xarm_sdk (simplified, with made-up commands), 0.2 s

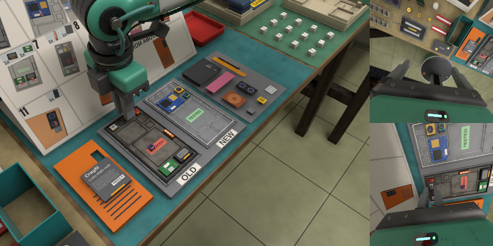R 597 -157 39, -1 0 -100, -97 24 1, 14. L 499 183 234, 0 0 -100, 0 -100 0, 110. Camera 306 128 467, 31 -56 -77, -87 -49 1
right.set_servo_cartesian([596.7, -157.1, 38.9, 179.5, -0.2, -104.1])
right.set_gripper_position(108)
left.set_servo_cartesian([498.9, 183.5, 234.0, -179.9, 0.1, 0.0])
left.set_gripper_position(850)

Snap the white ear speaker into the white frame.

right.set_servo_cartesian([596.1, -157.2, 37.5, 179.7, -0.1, -104.0])
left.set_servo_cartesian([499.0, 183.6, 233.9, -179.9, 0.0, 0.0])
